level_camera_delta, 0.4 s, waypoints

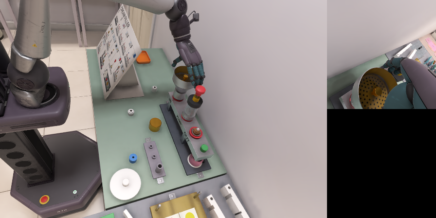R 177 439 568, 0 100 1, 73 1 -68, 96, tips 15 -20 119, 21 114 120, 4 114 121, -13 114 118, -28 108 100. Base. Camera 1476, 15 75 64, 98 -19 0

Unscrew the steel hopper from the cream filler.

R501499500499486499492t500512504i500488505m500487504r501484504l500489506 B500500500
